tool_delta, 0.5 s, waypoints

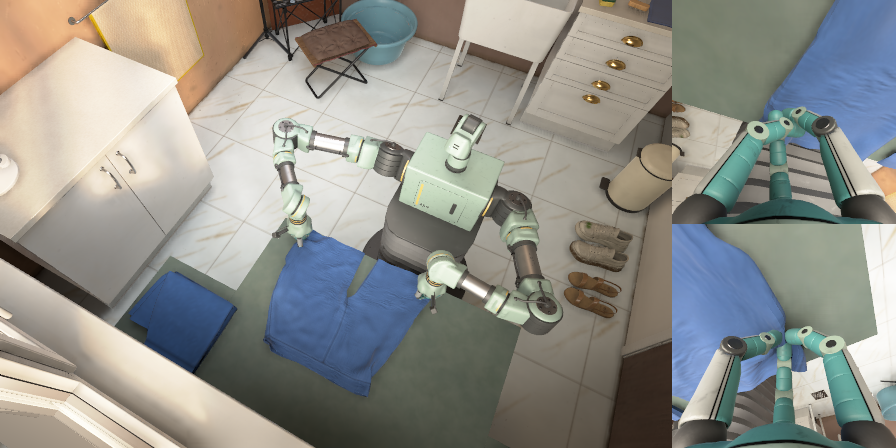R -125 1365 711, 0 100 0, -3 0 100, 2, tips 0 -11 146, 10 4 145, -5 3 146. L 305 1336 482, -1 100 0, -91 0 -42, 6, tips 0 4 145, -15 10 133, 9 -5 140. Base. Camera 2183, 0 87 49, 100 0 0

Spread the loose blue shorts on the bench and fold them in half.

R500501502500500500530t500527482i468483471m532481469 L506496479500500500499t500509501i525483514m481498506 B500500500
